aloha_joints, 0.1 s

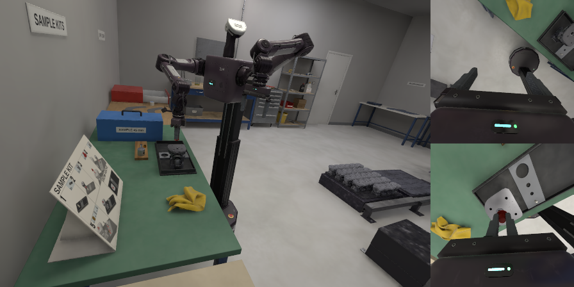R joints 92 5 -110 84 -71 4 46, 453 30 200, 0 0 -100, -83 -55 0, 15. L joints 16 133 -11 123 -72 38 119, 332 422 444, 0 0 -100, 0 -100 0, 110. Torso joints 922. Base. Camera 1197 913 661, -72 -58 -38, -66 74 14
[0.274, 2.319, -0.187, 2.150, -1.251, 0.671, 2.083, 1.00, 1.613, 0.085, -1.921, 1.473, -1.231, 0.074, 0.810, 0.13, 0.922, 0.000, 0.000, 0.000]

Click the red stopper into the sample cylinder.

[0.273, 2.323, -0.180, 2.148, -1.254, 0.678, 2.084, 1.00, 1.614, 0.023, -1.964, 1.424, -1.193, 0.097, 0.886, 0.00, 0.920, 0.000, 0.000, 0.000]
